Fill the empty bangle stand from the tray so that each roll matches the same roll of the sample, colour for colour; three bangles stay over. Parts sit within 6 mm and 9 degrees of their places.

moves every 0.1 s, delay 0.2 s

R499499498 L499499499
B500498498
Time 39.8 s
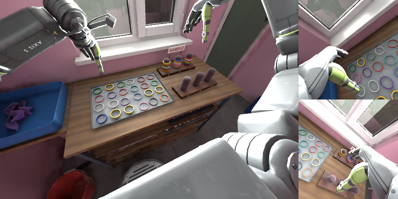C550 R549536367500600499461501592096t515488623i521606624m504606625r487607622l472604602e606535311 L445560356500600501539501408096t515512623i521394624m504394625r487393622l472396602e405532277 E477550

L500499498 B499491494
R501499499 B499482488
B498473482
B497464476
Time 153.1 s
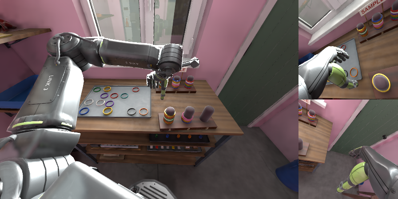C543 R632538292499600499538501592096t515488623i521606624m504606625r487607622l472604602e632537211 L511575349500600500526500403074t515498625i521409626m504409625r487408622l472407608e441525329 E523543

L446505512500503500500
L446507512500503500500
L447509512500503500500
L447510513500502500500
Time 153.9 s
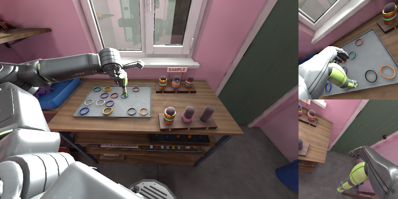C543 R632538292499600499538501592096t515488623i521606624m504606625r487607622l472604602e633537211 L463582361501600500517499402074t515498625i521409626m504409625r487408622l472407608e394543307 E523543

L450515512500502500500
L449517512500503501500
L449518512501503500500
L450519512501502500500
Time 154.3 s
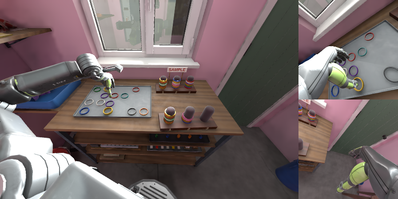C543 R632538292499600499538501592096t515488623i521606624m504606625r487607622l472604602e633537211 L441589366500600500513499401074t515498625i521409626m504409625r487408622l472407608e384551293 E523543

L451520512500502500500
L453522511500502500500e493510481
L453524511501502500500e495509484
L454526511e497507488
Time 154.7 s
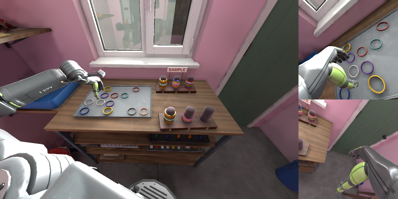C543 R632538292499600499538501592096t515488623i521606624m504606625r487607622l472604602e633537211 L420597371500600499509499400074t515498625i521409626m504409625r487408622l472407608e379555283 E523543

L457527511501501500500
L462528509
L472523506500501501500
L481515504
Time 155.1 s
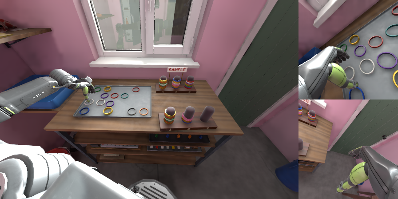C543 R632538292500600499538501592096t515488623i521606624m504606625r487607622l472604602e633537211 L401610376501600500507500400074t515498625i521409626m504409625r487408622l472407608e379557280 E523543

L492506502
L498502500
hold
hold
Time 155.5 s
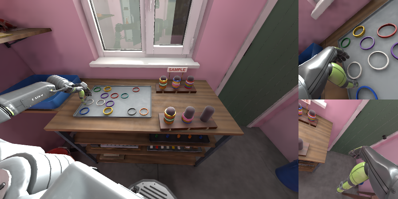C543 R632538292500600499538501592096t515488623i521606624m504606625r487607622l472604602e633537211 L394615378500600500506500400074t515498625i521409626m504409625r487408622l472407608e379557280 E523543

hold
hold
L501499500
L502499500
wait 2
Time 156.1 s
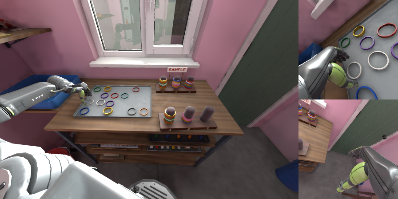C543 R632538292500600499538501592096t515488623i521606624m504606625r487607622l472604602e633537211 L394616378500600500506500400074t515498625i521409626m504409625r487408622l472407608e379557280 E523543

hold
L500505500t500497500i500504500m500505500r500504500l500508501
L500512499
L500514499t500497500m500505500l500507501
L500511499t500497500i500504500m500505500r500504500l500506500
